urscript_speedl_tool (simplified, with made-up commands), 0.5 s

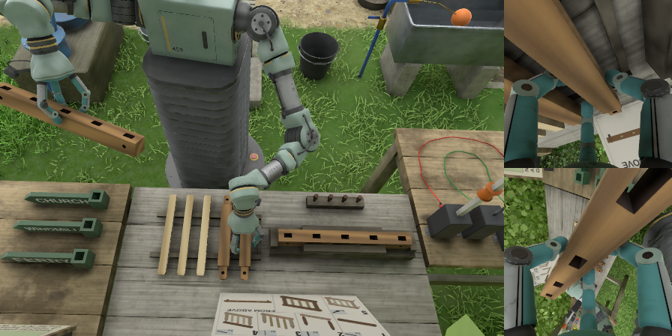R -440 678 554, 12 87 -48, 35 42 84, 44, tips 0 -36 147, 23 14 145, -22 14 145. L 1 1078 354, 0 94 -34, 100 0 -1, 48, tips 0 33 147, 26 -17 147, -27 -17 147. Base. Camera 1849, 2 86 51, 100 -3 0

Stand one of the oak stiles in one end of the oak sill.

right: speedl(in_tool([0.000, 0.000, 0.000, 0.00, 0.00, 0.00]), a=5)
right: rq_move(203)
right: set_thumb([0.000, 0.000, 0.000])
right: set_index([0.000, 0.000, 0.000])
right: set_middle([0.000, 0.000, 0.000])
left: speedl(in_tool([0.000, 0.000, 0.000, 0.00, 0.00, 0.00]), a=5)
left: rq_move(209)
left: set_thumb([0.000, -0.017, -0.005])
left: set_index([-0.019, 0.010, -0.006])
left: set_middle([0.018, 0.010, -0.007])
set_base([0.000, 0.000, 0.000])
